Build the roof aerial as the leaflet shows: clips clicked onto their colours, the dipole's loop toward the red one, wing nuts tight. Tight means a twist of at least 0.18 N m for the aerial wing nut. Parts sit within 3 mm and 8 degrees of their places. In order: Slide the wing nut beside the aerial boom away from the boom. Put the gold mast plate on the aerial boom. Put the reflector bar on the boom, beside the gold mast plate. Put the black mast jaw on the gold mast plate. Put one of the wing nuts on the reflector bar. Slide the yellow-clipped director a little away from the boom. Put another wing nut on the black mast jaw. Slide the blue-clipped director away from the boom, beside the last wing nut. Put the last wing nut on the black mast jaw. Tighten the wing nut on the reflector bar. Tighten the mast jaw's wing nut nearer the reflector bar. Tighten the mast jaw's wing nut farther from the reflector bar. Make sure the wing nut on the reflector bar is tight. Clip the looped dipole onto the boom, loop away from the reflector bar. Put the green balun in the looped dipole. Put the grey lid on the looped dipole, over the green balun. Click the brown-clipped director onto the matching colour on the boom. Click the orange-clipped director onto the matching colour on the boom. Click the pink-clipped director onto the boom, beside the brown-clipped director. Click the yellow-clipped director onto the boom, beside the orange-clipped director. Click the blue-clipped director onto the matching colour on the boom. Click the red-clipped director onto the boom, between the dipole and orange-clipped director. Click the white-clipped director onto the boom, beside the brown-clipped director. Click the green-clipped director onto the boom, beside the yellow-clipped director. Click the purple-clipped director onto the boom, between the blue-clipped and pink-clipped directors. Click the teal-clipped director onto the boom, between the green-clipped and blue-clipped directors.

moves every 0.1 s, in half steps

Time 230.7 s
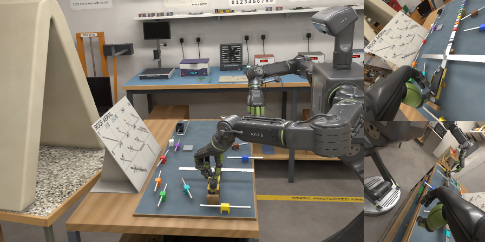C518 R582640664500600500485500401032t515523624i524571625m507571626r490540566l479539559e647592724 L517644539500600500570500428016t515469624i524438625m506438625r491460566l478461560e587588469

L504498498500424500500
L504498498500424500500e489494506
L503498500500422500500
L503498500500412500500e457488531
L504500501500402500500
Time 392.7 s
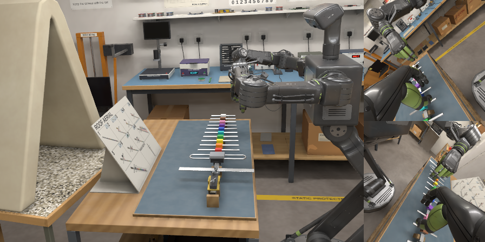C518 R570625712498600501483500402040t515519624i523574626m506574625r490540566l479539560e637592767 L564625664498600502484501401028t515475624i524431625m506431625r490460566l479460559e557583564

hold
hold
hold
hold
hold
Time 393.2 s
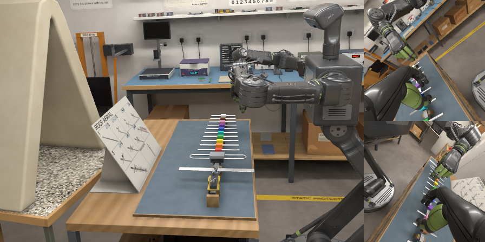C518 R570625712498600501483500402040t515519624i523574626m506574625r490540566l479539560e637592767 L564625664498600502484501401028t515475624i524431625m506431625r490460566l479461560e557583564

done
